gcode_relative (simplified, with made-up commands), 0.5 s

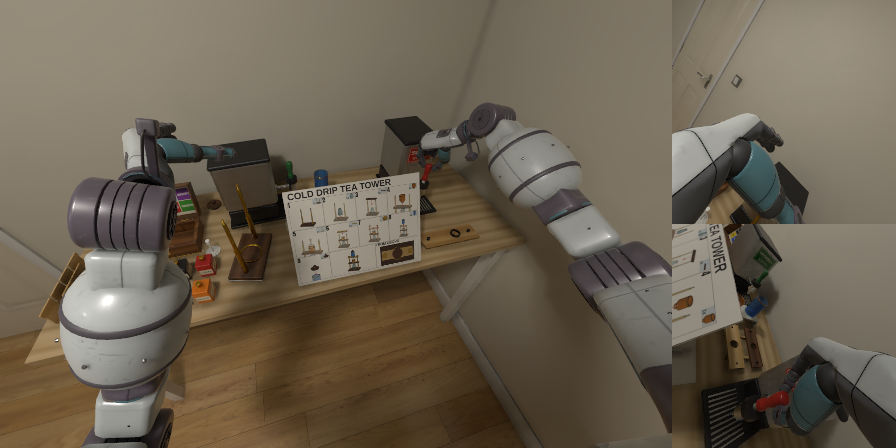R 890 -408 217, 29 -16 -94, 64 77 7, 9, tips 21 36 153, 24 75 155, 9 56 78. L 641 219 469, 85 -40 -34, -46 -88 -11, 119, tips 21 13 152, 30 -130 154, 6 -130 154. Base. Camera 162 -8 719, 68 -7 -73, -10 -100 0

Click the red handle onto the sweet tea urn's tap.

T1 G91 G1 X0.2 Y0.3 Z-8.9 A0.0 B0.0 C0.0 S0.0
T1 M100 (thumb) 1.7 0.2 0.0
